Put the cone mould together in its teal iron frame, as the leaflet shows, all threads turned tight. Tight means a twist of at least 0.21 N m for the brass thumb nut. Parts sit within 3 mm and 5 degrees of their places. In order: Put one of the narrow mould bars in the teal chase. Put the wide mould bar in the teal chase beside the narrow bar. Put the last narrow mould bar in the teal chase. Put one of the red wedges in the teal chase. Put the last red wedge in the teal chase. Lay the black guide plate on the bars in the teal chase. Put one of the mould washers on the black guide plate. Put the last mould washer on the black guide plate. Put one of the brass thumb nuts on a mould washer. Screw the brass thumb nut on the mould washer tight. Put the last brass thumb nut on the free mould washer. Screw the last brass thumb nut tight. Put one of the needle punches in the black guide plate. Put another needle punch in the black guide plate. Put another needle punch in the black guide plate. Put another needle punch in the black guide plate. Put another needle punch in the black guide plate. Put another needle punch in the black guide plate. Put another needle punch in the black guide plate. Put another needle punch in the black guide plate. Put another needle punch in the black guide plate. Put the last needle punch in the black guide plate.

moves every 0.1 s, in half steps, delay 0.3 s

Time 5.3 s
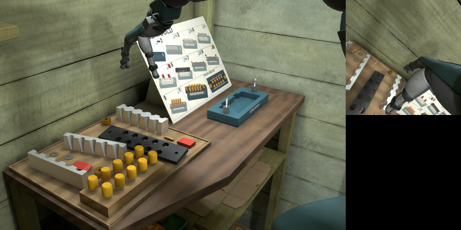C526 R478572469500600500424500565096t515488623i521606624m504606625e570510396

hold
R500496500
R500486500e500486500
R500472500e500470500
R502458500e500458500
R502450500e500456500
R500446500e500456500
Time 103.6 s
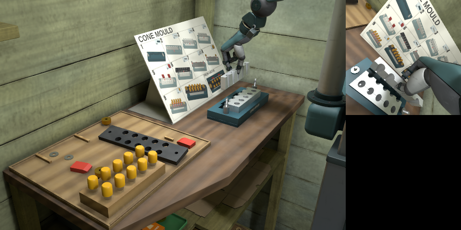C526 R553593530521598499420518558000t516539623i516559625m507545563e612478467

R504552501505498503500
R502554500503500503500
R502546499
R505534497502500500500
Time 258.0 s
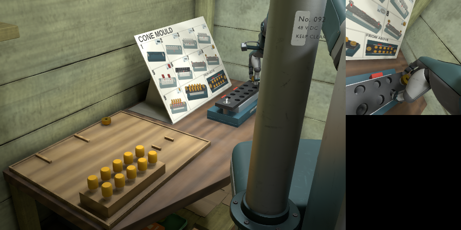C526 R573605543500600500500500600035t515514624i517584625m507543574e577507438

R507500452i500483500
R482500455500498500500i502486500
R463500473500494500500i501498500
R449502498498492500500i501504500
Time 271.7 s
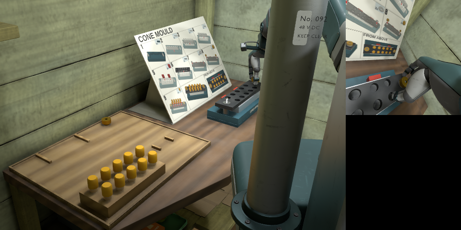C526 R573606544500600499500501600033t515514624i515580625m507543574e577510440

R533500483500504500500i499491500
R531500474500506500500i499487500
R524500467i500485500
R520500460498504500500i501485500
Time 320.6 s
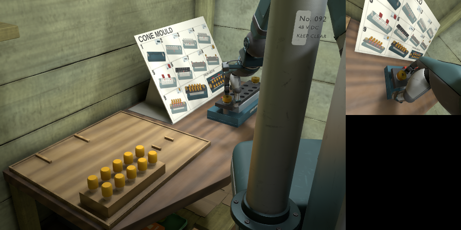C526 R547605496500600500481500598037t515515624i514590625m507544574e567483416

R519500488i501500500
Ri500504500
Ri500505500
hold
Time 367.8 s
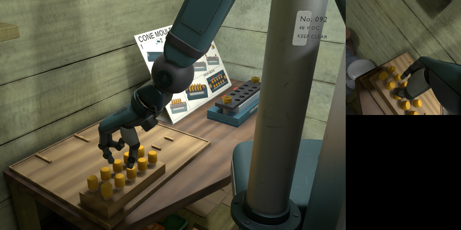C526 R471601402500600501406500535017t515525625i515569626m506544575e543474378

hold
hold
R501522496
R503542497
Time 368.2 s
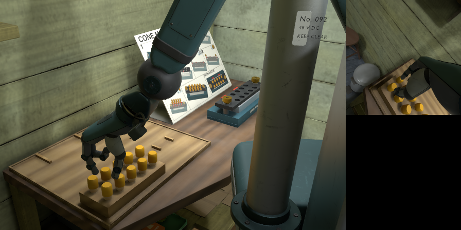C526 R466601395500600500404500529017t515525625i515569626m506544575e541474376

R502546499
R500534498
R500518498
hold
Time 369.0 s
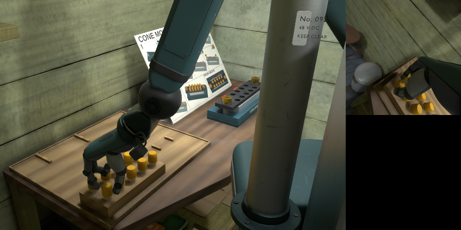C526 R466610395500600500404500529017t515525625i515569626m506544575e533479378

hold
Rt500507500i500494500
hold
Rt500507500i500493500
Rt500503500i500495500
Rt501505498i501494498m500500499
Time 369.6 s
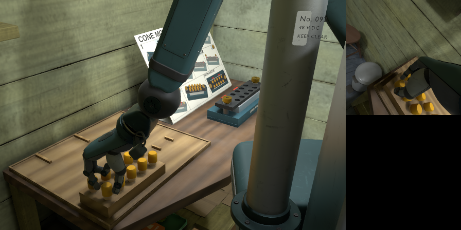C526 R467610395500600500404500529012t515528625i515566626m506544575e533479378

Rt501510496i502489496m500500497
Rt501514495i502486495
Ri502487496m500500497
R502488500m500500497
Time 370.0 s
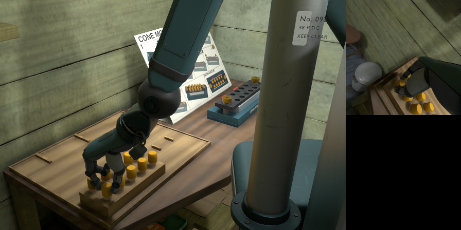C526 R467610395500600500404500529008t515530625i515563626m506544574e534479378

R500470500m500500497
R500452500m500500497
R500444500500500500500
R510444511500504500500m500500497
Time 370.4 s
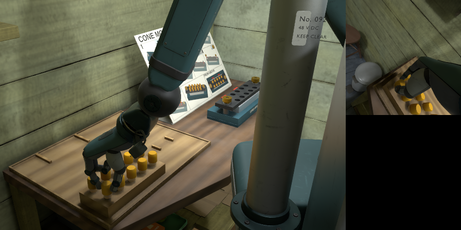C526 R467608395500600500404500529007t515531624i516562625m506544570e534478378

R522448530500508500500
R536462554500516500500t501513497m500500497
R551480578500522500500
R560492592500528500500m500500497
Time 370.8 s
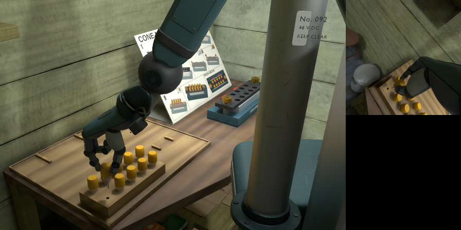C526 R468597396500600500405500531007t515531624i516562626m506544567e543473375

R566494596500530498500
R567494598500530498500
R568496601500530498500
R568496601502530500500
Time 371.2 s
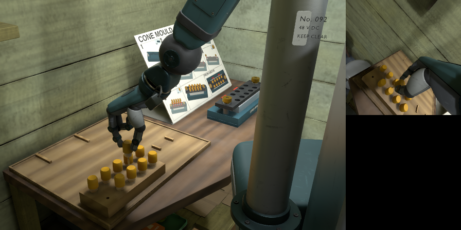C526 R478593412500600499412500547007t515531624i516562626m507544564e552470377

R568494601502530500500
R570494601500530498500
R570496601500530498500
R570496601502528499500
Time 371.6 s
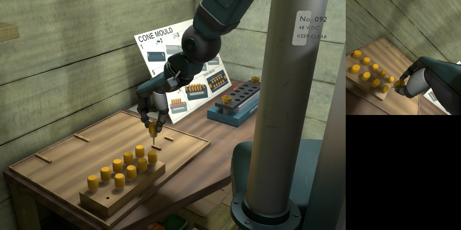C526 R491592431500600499424500565007t515531624i516562626m507544563e557470381

R570496601502528499500
R570494601502526499500
R571494599502526499500
R571496599500526500500
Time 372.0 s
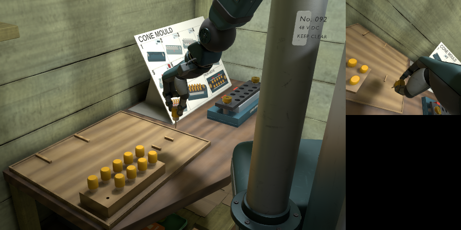C526 R504591451500600499439501579007t515531624i516562626m507544563e559470386

R571496599500524500500
R573496600502522499500
R571494597502522499500
R571494597502520500500
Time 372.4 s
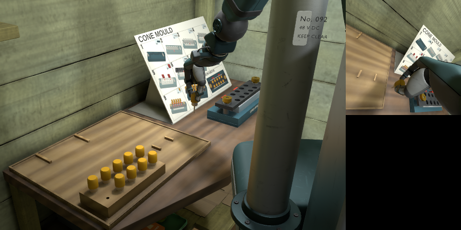C526 R517590471500600499455501589007t515531624i516562626m507544563e561472393

R571496599502520500500
R571496597500518500500
R569496597500518498500
R569494597502516499500
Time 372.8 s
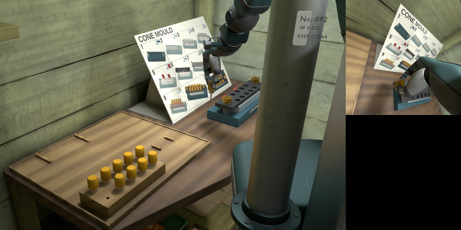C526 R530588491500600499469501595007t515531624i516562626m507544563e564475402

R570496595502516500500
R568496594502514500500
R568494594502514500500
R568494594502512500500
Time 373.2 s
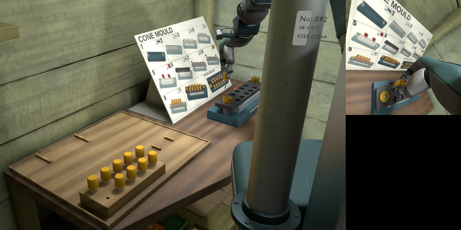C526 R544587511500600499481501598007t515531624i516562626m507544563e567481413

R568498594502512500500
R559510582502510500500
R545528562502508500500
R528540538
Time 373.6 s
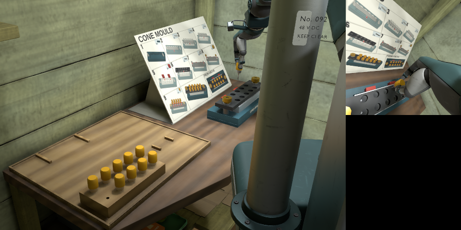C526 R557586531500600499491501600007t515531624i516562626m507544563e571490424

R513544515
R505534503
R502518499t502513496m500501500
R502504500500500500500
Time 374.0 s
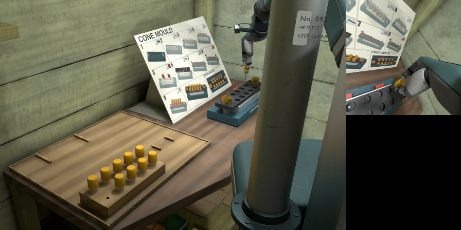C526 R565592542500600499496501600007t515531624i516562626m507544563e574500434

hold
hold
R501518496
R501536494
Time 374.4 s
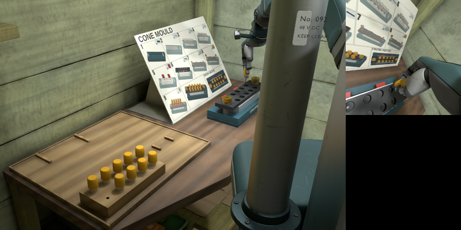C526 R565596542500600500496500600008t516531624i516562626m507545563e574503435

R503542497
R502534500
R500526500
R500522500
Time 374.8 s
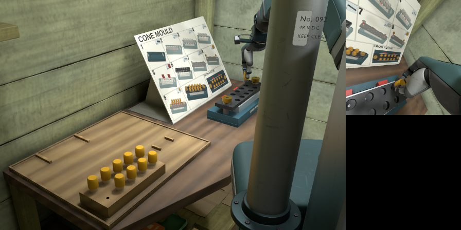C526 R566601542500600499496501600008t516531624i516562626m507545563e574504436

R500512500
hold
hold
Rt501510497i501490497
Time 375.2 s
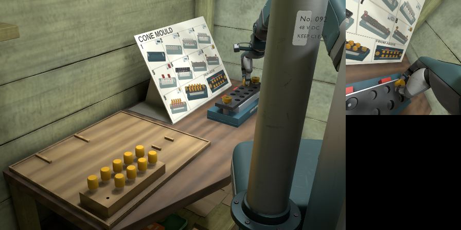C526 R566606542500600500496500600008t516531624i516562626m507545563e574507438

Rt500503499i500497499
Rt500499500i500501500
Rt500497500i500503500
Rt500496500i500504500
hold
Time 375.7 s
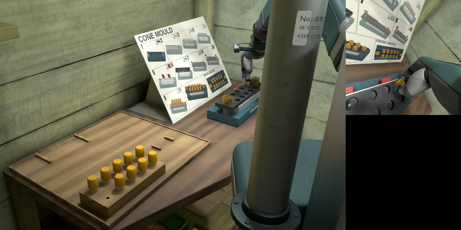C526 R566606542500600500496500600008t516530624i516563626m507545563e574507438

Ri500503500m500499503
Ri500501500m500499507
Rm500498507
Rm500500506
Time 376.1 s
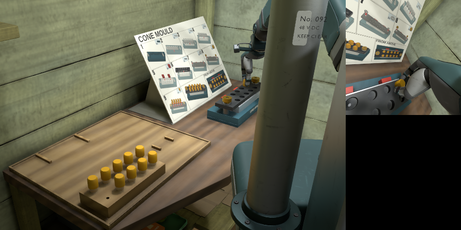C526 R566606542500600500496500600014t515527624i516567626m507545563e574507438

Rm500500505
Rm500500502
Rm500500502
R500496500t500499500i500501500
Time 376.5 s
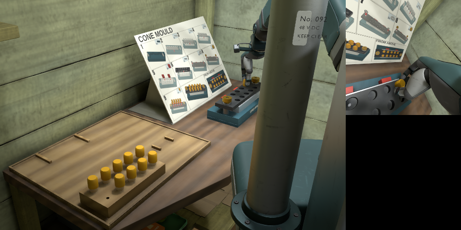C526 R566606542500600500496500600014t515526624i516568626m507543570e574507438

R500478498
R497456495
R479450475500496500500
R461460449500492500500
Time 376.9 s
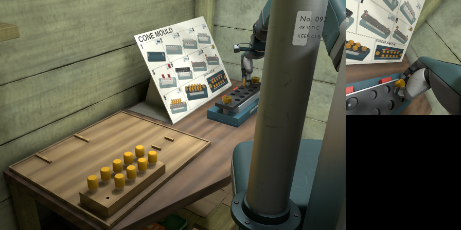C526 R566606542500600500496500600015t515526624i516568626m507543573e574507438

R443478427500490500500
R432496414498488500500
R429506409498486500500
R427506409498484500500
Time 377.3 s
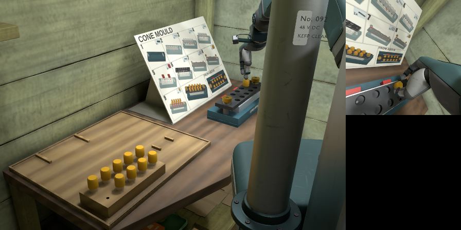C526 R562597536500600500493500600016t515525624i516569626m507543574e572499432

R426504406500484500500
R424506406500484500500
R425506408498482500500
R425506410498482500500
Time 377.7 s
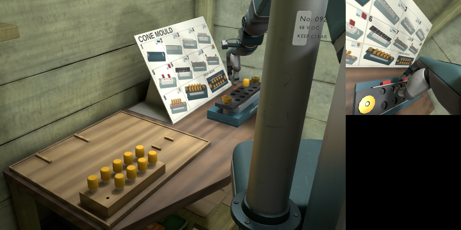C526 R548597518501600500483500599016t515525624i516569626m507543574e567489422

R423506408498482501500
R424506406498480501500
R423506408498478500500
R423506408500478500500
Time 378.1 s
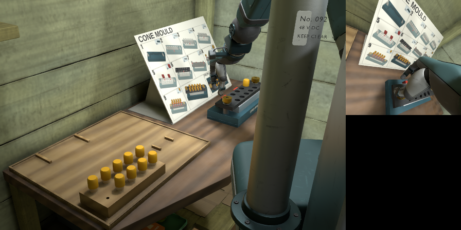C526 R534598499501600500471500596016t515525624i516569626m507543574e563482413

R423506408500476500500
R424504406498476500500
R422506405498476501500
R422504405500474502500
